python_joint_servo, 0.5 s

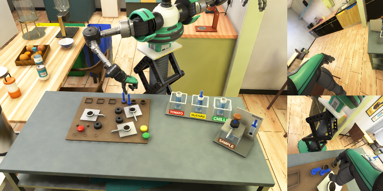R joints 102 125 -111 116 116 -88 -102, 183 -442 115, 1 0 -100, -2 100 0, 20, tips 15 22 124, 15 71 125, 6 43 74, -10 40 66, -22 39 60. L joints 111 86 -62 108 92 -100 22, 380 399 465, 0 0 -100, -100 0 0, 96, tips 15 12 123, 21 -106 124, 4 -106 125, -13 -107 122, -28 -104 102. Torso joints 337. Base. Camera 1083 -1080 985, -59 49 -64, 65 76 -1
right.servo_j([1.786, 2.178, -1.930, 2.022, 2.022, -1.532, -1.779])
right.gripper.move(0.020)
right.move_thumb(0.015, 0.022, 0.124)
right.move_index(0.015, 0.071, 0.125)
right.move_middle(0.006, 0.043, 0.074)
right.move_ring(-0.010, 0.040, 0.066)
right.move_little(-0.022, 0.039, 0.060)
left.servo_j([1.937, 1.497, -1.077, 1.891, 1.604, -1.743, 0.392])
left.gripper.move(0.096)
left.move_thumb(0.015, 0.012, 0.123)
left.move_index(0.021, -0.106, 0.124)
left.move_middle(0.004, -0.106, 0.125)
left.move_ring(-0.013, -0.107, 0.122)
left.move_little(-0.028, -0.104, 0.102)
torso.move(0.337)
base.move(0.000, 0.000, 0.000)

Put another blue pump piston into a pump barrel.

right.servo_j([1.779, 2.178, -1.941, 2.013, 2.015, -1.525, -1.794])
right.move_thumb(0.016, 0.021, 0.124)
right.move_index(0.015, 0.072, 0.125)
right.move_middle(0.006, 0.044, 0.073)
right.move_ring(-0.010, 0.040, 0.065)
right.move_little(-0.021, 0.039, 0.059)
